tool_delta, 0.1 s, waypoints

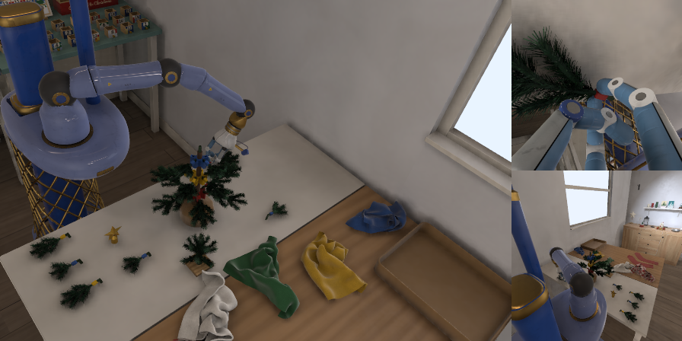R -25 1182 1276, -43 85 -31, -69 -53 -49, 16, tips 0 28 102, 10 3 147, -9 2 147. Base. Camera 1211, 9 68 72, 99 -13 0

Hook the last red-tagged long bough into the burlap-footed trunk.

R503519480500500499499t500500501i482498491m520495489 B500500500
